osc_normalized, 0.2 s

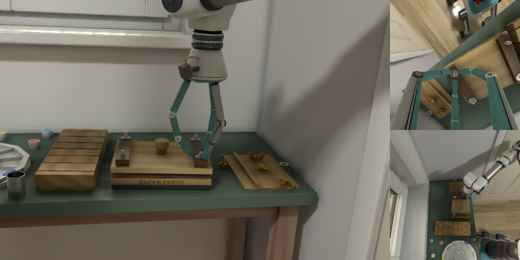R 372 -377 78, 0 1 -100, 82 57 1, 25, tips 0 -19 200, 17 10 199, -16 9 199. Base. Camera -451 -380 380, 95 2 -30, 4 -100 5

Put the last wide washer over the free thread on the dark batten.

[-0.002, -0.001, 0.069, 0.000, 0.000, 0.000, 0.71, 0.000, 0.000, 0.000, 0.000, 0.000, 0.000, 0.000, 0.000, 0.000, 0.000, 0.000, 0.000]
